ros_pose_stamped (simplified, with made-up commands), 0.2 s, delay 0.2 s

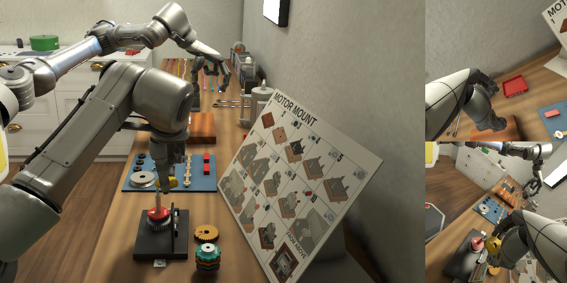R 599 -72 151, 0 2 -100, -16 99 2, 41, tips 14 22 134, 25 78 135, 7 80 135, -11 45 62. L 623 418 205, 2 0 -100, -94 -33 -2, 63, tips 12 -11 134, 26 -90 135, 7 -91 135, -11 -43 71. Base. Camera 774 -746 536, -11 91 -40, 99 13 2
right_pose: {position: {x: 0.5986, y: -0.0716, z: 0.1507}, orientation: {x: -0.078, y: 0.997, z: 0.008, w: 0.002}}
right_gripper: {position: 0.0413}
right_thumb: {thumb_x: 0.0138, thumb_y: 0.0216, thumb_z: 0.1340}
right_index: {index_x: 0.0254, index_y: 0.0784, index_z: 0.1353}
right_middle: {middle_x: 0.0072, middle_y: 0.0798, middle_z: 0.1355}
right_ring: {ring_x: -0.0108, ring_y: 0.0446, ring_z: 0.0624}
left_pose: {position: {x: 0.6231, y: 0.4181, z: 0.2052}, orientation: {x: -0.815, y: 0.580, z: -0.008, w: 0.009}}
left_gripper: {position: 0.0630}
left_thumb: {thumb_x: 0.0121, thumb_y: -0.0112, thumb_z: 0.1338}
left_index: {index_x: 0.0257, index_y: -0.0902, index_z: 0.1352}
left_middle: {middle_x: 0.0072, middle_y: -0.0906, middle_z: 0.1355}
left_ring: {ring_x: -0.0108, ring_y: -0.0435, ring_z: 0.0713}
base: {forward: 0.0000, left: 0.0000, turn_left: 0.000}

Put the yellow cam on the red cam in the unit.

right_pose: {position: {x: 0.5717, y: -0.0472, z: 0.1378}, orientation: {x: -0.079, y: 0.997, z: 0.012, w: -0.002}}
right_gripper: {position: 0.0265}
right_thumb: {thumb_x: 0.0139, thumb_y: 0.0329, thumb_z: 0.1320}
right_index: {index_x: 0.0247, index_y: 0.0730, index_z: 0.1345}
right_middle: {middle_x: 0.0071, middle_y: 0.0734, middle_z: 0.1340}
right_ring: {ring_x: -0.0108, ring_y: 0.0470, ring_z: 0.0602}
left_pose: {position: {x: 0.6233, y: 0.4183, z: 0.2051}, orientation: {x: -0.815, y: 0.580, z: -0.008, w: 0.009}}
left_gripper: {position: 0.0633}
left_thumb: {thumb_x: 0.0120, thumb_y: -0.0115, thumb_z: 0.1338}
left_index: {index_x: 0.0257, index_y: -0.0900, index_z: 0.1352}
left_middle: {middle_x: 0.0071, middle_y: -0.0913, middle_z: 0.1355}
left_ring: {ring_x: -0.0108, ring_y: -0.0438, ring_z: 0.0705}
base: {forward: -0.0001, left: 0.0000, turn_left: 0.000}
